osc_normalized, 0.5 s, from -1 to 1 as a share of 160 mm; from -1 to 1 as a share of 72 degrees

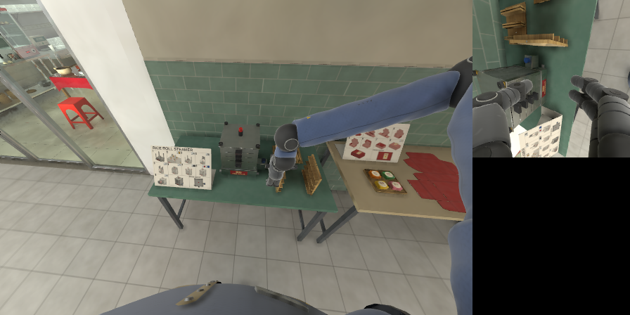R 672 -129 334, 50 0 -87, -87 1 -50, 70, tips 0 -47 176, 15 46 178, -15 46 178. Base. Camera 138 2 975, 70 7 -71, 10 -100 0

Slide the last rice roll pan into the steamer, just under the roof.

done
